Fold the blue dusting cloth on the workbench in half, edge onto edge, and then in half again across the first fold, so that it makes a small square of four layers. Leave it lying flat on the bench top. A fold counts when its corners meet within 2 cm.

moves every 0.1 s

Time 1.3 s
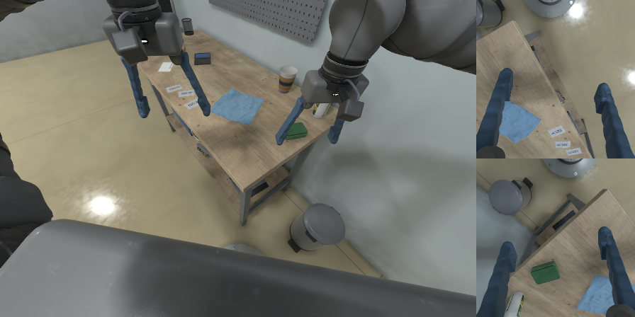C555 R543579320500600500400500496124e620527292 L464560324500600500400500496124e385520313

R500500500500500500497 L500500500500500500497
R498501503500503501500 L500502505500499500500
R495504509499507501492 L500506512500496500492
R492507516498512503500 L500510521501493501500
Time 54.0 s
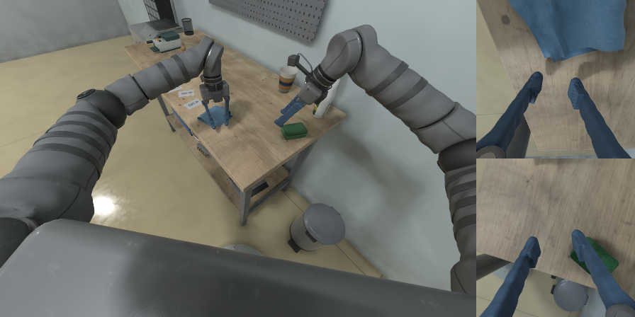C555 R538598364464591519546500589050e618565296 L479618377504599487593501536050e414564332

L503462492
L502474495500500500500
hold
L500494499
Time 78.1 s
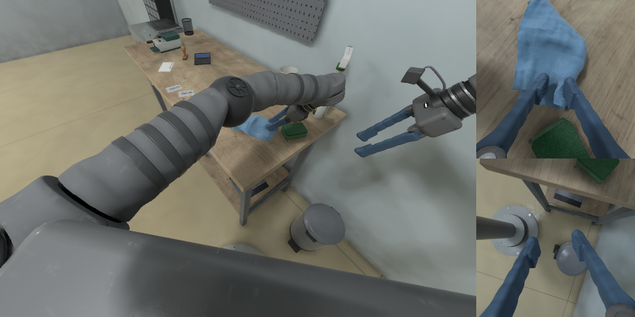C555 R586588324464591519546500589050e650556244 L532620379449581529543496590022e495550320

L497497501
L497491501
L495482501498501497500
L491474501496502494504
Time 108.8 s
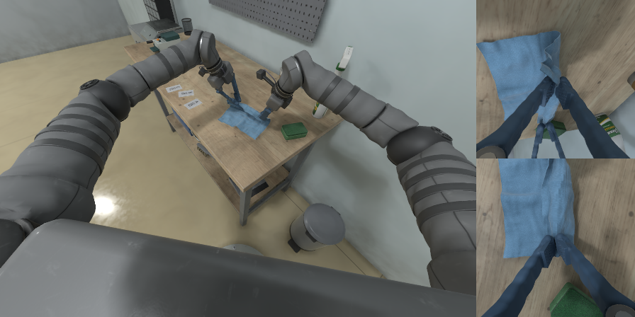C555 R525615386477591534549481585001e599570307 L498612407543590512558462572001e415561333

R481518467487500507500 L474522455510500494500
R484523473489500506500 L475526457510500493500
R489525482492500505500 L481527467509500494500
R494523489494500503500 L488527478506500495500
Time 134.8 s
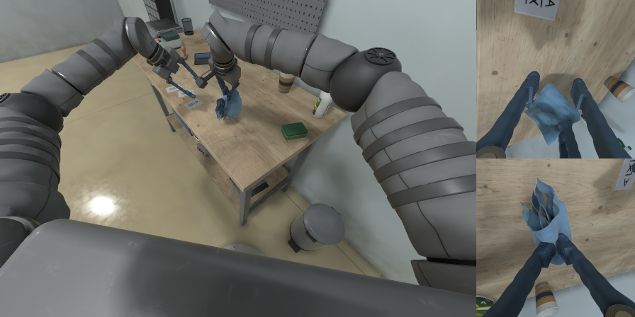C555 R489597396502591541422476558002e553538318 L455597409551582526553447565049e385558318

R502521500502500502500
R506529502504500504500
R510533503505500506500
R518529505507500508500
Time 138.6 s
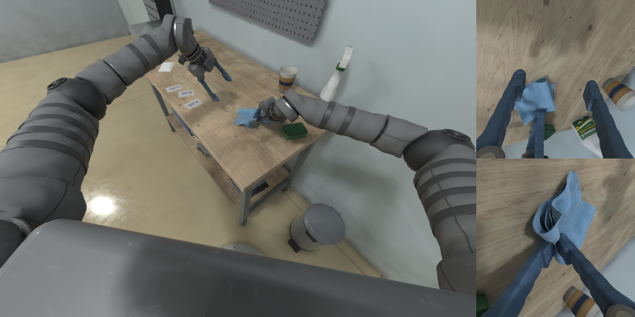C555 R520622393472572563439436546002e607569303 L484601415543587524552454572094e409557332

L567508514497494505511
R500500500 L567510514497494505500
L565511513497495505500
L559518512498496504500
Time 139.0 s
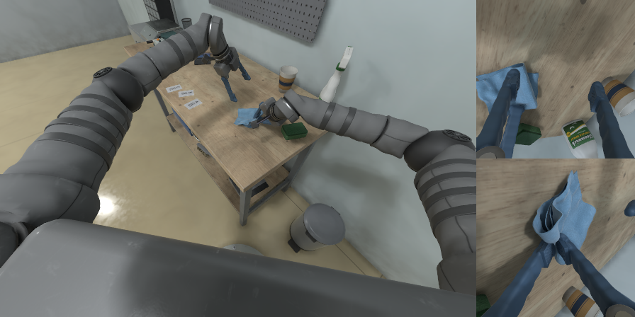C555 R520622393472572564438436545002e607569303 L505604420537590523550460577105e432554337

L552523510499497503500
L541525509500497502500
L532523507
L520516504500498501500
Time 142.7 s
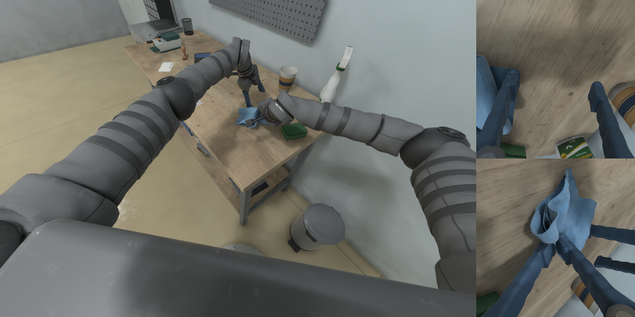C555 R521621391482572567447435555002e605569304 L522621424534591523548463579105e461559335

R502499496500516500500e487484511
R502501497500516500500e486479512
R502501497500515500500e485476512
R502502497499513500500e486476511
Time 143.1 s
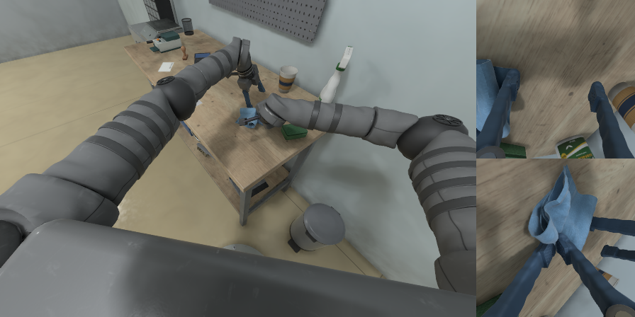C555 R522621390493572570456435562002e601563308 L522621424534591523548463580105e461559335

R502501498499509500500e490481508
hold
hold
hold
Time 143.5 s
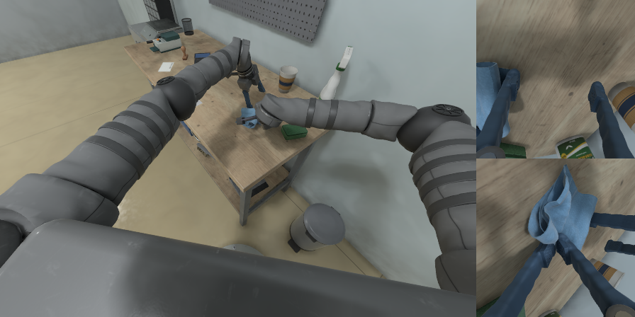C555 R522621390497572569460436565002e598559310 L522621424534591523548463579105e461559335

hold
hold
R500500500500500500518
hold
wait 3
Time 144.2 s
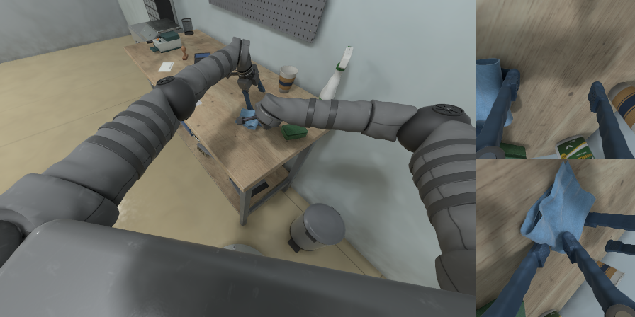C555 R522621390498572569460436565020e598559310 L522621424534591523548462579105e461559335

hold
R502500498
R504499494
R508496489500500500505e511491496
R512492484e515481494
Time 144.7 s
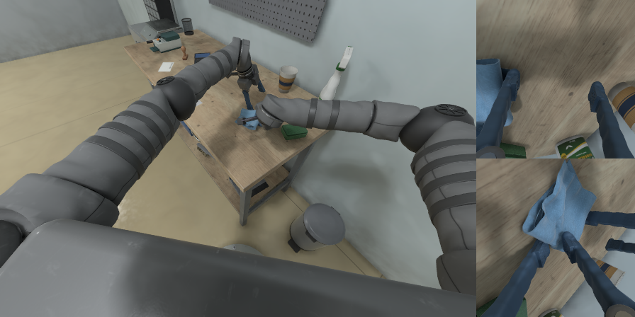C555 R523621389498572569460436565020e599558309 L522621424534591523548462579105e461559335

R515484481500497500512e522474490
R516474480500493500500
R518465479499489498509
R519459479496486496500
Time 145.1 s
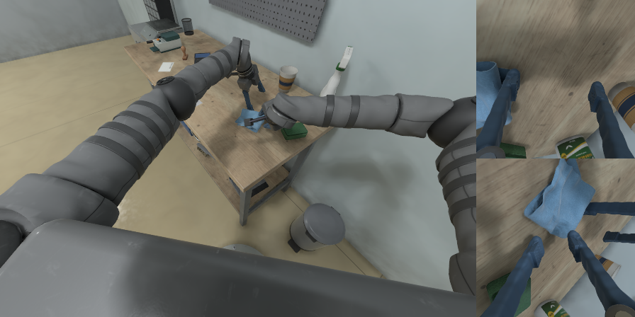C555 R528614383494572569456436563041e607550305 L522621424534591523548462579105e461559335

R519456480493485493509
R519455482491484491500
R517458484491485490506
R516462486491486490500
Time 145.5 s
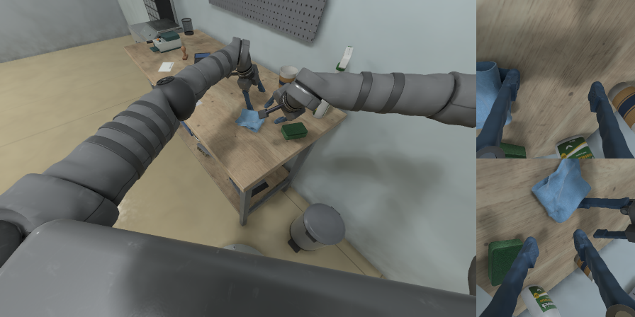C555 R534601377489577562441444559056e615539299 L522621424534591523548462579105e461559335

R512471489493489492500
R508482493
hold
hold
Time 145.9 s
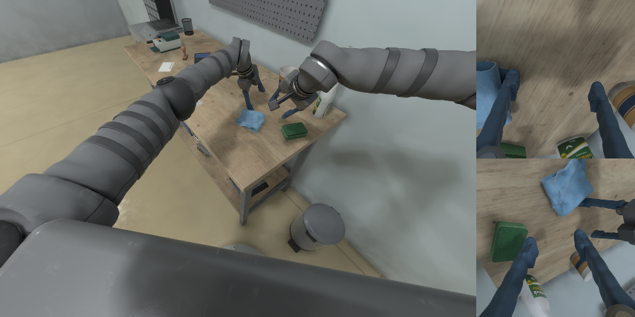C555 R537594374489582557432452556056e617532297 L522621424534591523548462579105e461559335

hold
hold
hold
L501492500
L501484500
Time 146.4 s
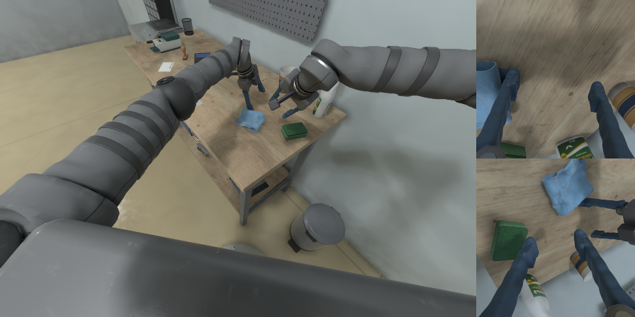C555 R537594374489582557432452556056e617532297 L522621424534591523548462579105e461558335

L498475500502500502500
L494471498503499506500
L488473493505498509500
L483479488506498511500
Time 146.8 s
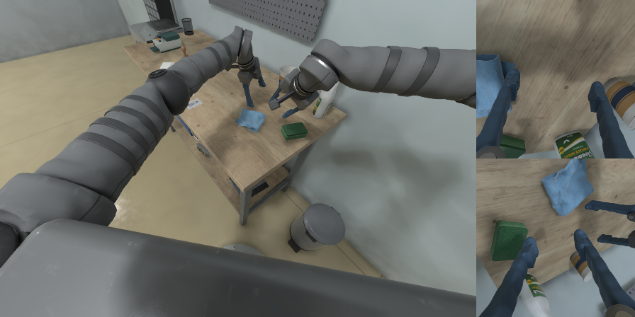C555 R537594374489582557432452556056e617532297 L521613423530592525549462579105e456554336

L480488484505499509500
L480495483
L485500486501500502500
hold
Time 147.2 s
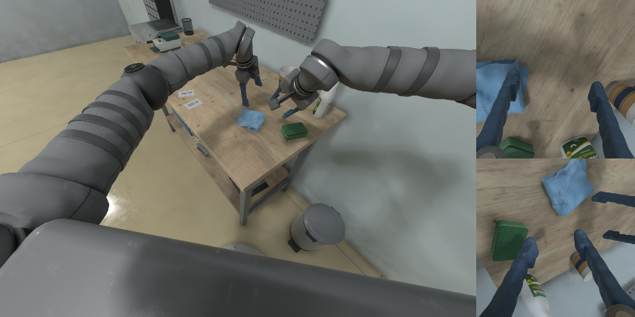C555 R537594374489582557432452556056e617532297 L515610419522593530551463578105e444553338

L496501496500500500500
hold
hold
hold
L500504501
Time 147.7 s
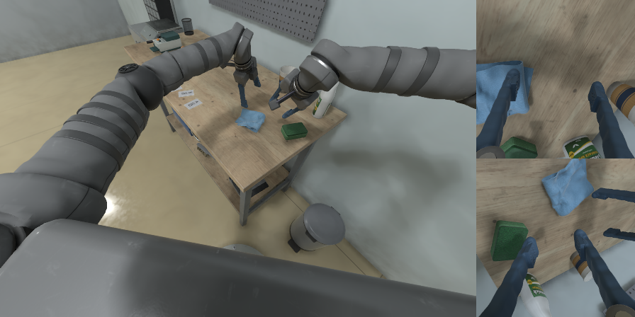C555 R537594374489582557432452556056e617532297 L514610418522593530551462577105e442553338

L500509501
L500514501
L500515502
L501515504
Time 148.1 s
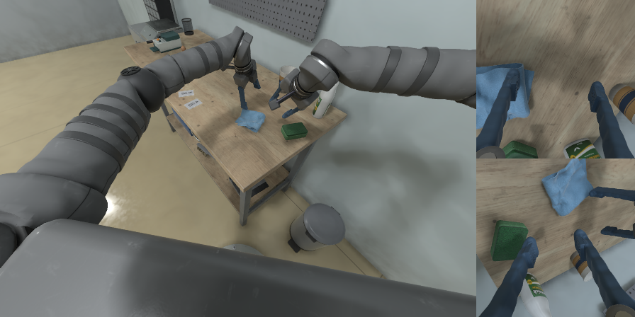C555 R537594374489582557432452556056e616532297 L514614418522593530551463578105e442555337

L503513506
L505512507
L507511508
L507511509500499500500
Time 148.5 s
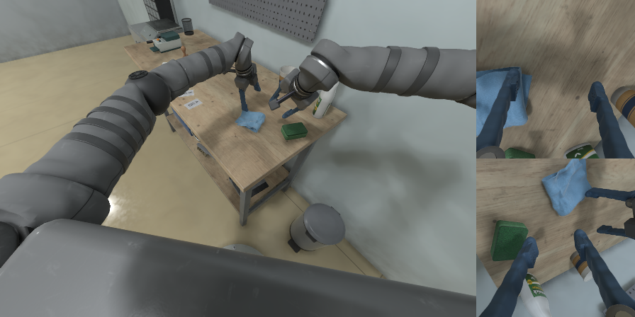C555 R537594374489582557432452556056e616532297 L515617420522593530551463578105e446557337

L508511509
L506511508
L505510506
L502507504
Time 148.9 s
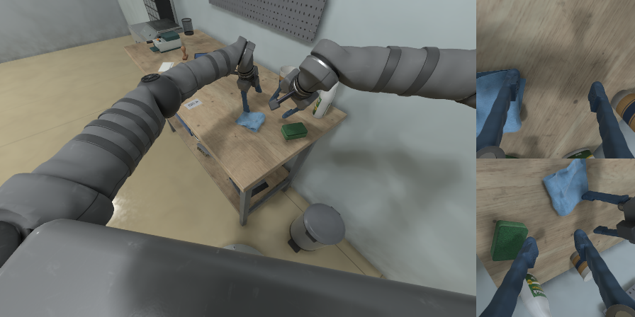C555 R537594374489582557432452556056e616532297 L517621422522593530550463578105e452558337

hold
L500502501
hold
L500502501
hold
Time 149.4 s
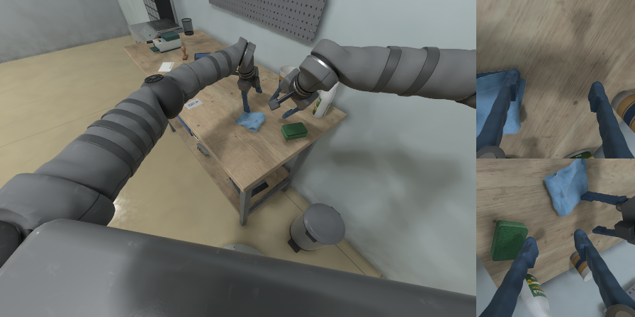C555 R537594374489582557432452556056e616532297 L517621423522593530550463578105e453558336

hold
L500504501501500500500
L500506502
L500507502
L500506502
L500501502
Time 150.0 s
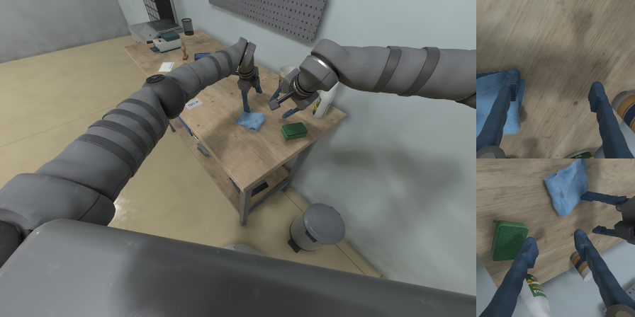C555 R537593374489582557432452556056e617532297 L517622423522593529550463578105e454558336

L501494501502501500500
L501484499
L501474495
L500470490
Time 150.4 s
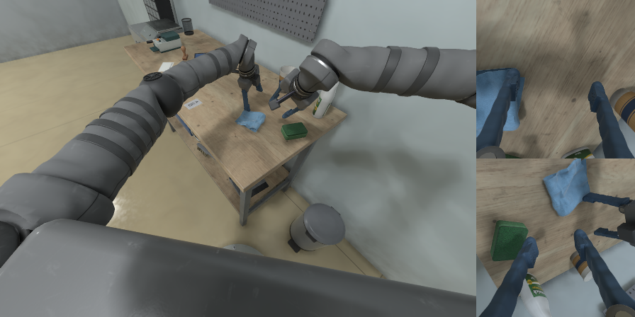C555 R537594374489582557432452556056e616532297 L518618422522593530551463577105e452556337

L500474487
L500482489
L500490493
hold
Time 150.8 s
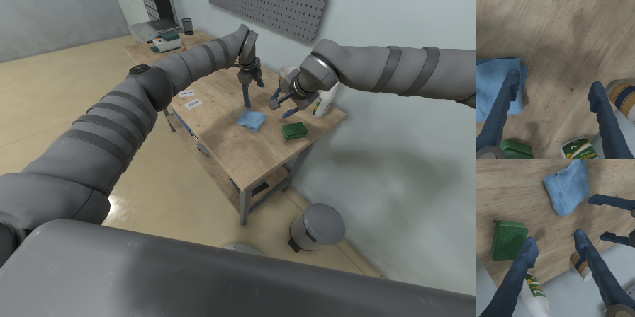C555 R537594374489582557432452556056e617532297 L518612419522592531551462577105e447553337

hold
hold
hold
R496507508495498500488 L501501503498497498500
R492514516491496501472 L503502506497495496500
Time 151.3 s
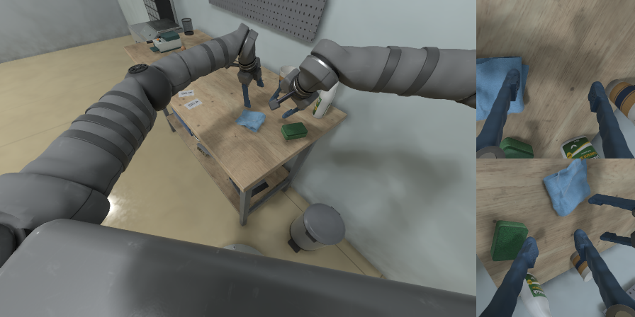C555 R537594374489582556432453556056e616532297 L518611419522593531551462578105e447553337

R488523526485493502500 L504503508495492494500
R486529532482491503460 L505504510494490492500
R484532536479490503466 L506504512494489491500
R482534538479489504481 L505505513493488491500
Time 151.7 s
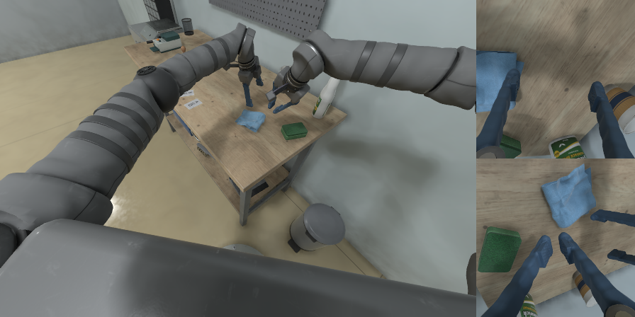C555 R534600382485589542429460558011e607536304 L519612421525593528542463583105e452554337

R481534537480490503500 L505509511494489492500
R482534535483491503500 L504514509495491493500
R484532531488494501500 L503519506
R487529526493497499500 L501522504
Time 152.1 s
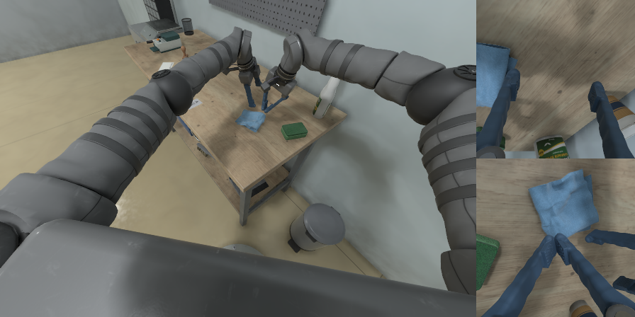C555 R527612394478596518423472558000e589543314 L520616425531592525529466590105e460555335

R491526518497499498500 L501521501
R495521511 L500518500
R498515505
L501506500
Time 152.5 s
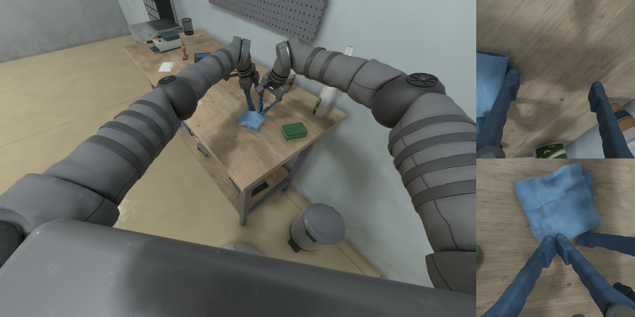C555 R525619398479597515422475558000e579547316 L520621425531592525528466590105e462558335

hold
hold
hold
hold
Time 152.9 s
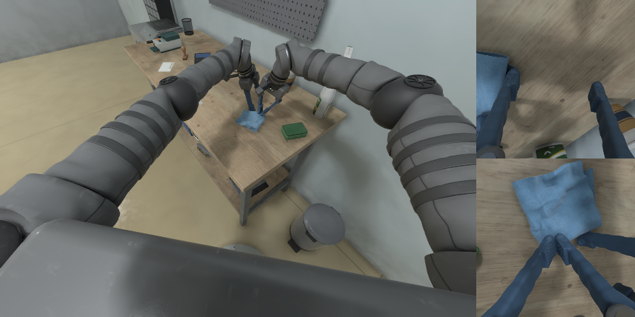C555 R525620399480597515422475558000e579548316 L520622425531592525528466590105e463558335

R501504500 L500501500
R502507499
R504510498
R506511496
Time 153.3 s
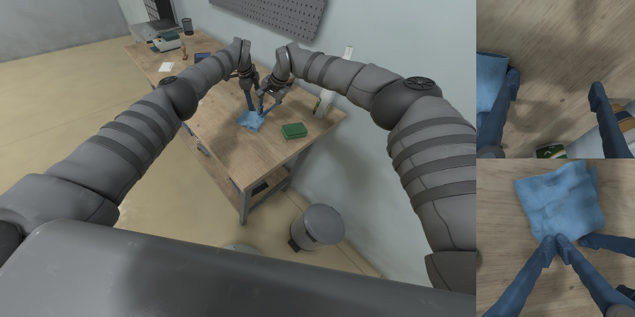C555 R526622398480597515422475558000e580549316 L520622425531592525528466590105e462558335

R508511496
R509511495
R508510495
R508511495
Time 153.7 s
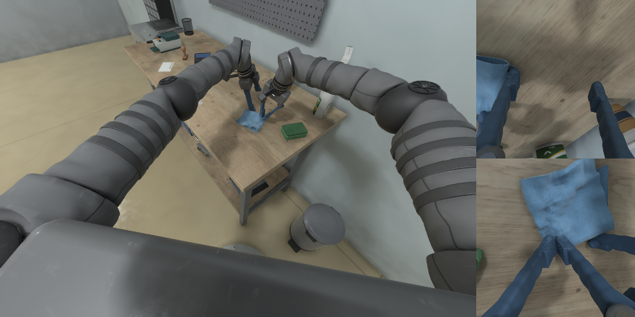C555 R528625397480597515422474558000e583550316 L520622425531592525528466590105e462558335

R507511496
R505510497
R503508498
R502505500
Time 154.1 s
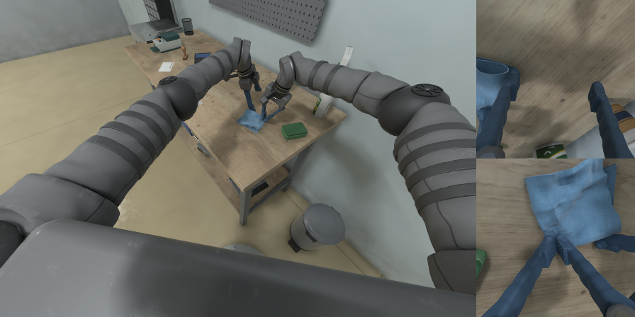C555 R529627396479597516422474557000e585551315 L520622425531592525528466590105e462558335

hold
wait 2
L502492502
R502505500500500500500 L503483504
L505475506501501501500
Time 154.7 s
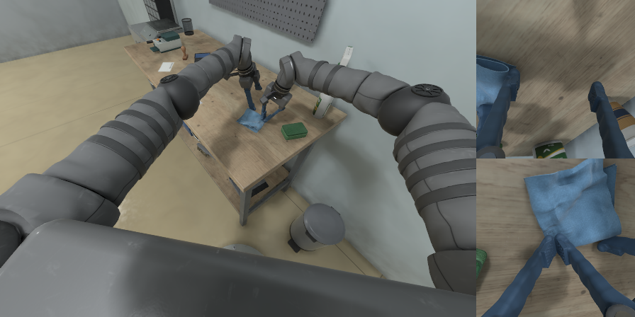C555 R529627396479597516422474557000e585551315 L521619426531592525528466590105e463557335

R502504500 L505471505503504503500
R502497499 L503474502505508507500
R502489498499500500500 L500478497508512510500
R500479494498500498500 L497484492509514512500
